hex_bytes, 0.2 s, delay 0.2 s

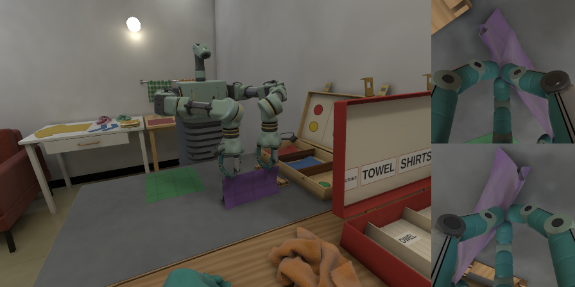R 50 365 652, 2 100 -6, -35 7 93, 5, tips 0 -7 146, 10 7 147, -11 8 147. L 201 363 710, 3 100 -6, 35 -6 -93, 5, tips 0 6 145, 10 -7 147, -10 -7 147. Base. Camera 484, -1 34 94, 100 3 0

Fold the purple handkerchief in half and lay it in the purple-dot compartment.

7FF8127BC800800800FD18008008008008008008008008008097F87C07EF802801FDE800800800800800800800800800800800800
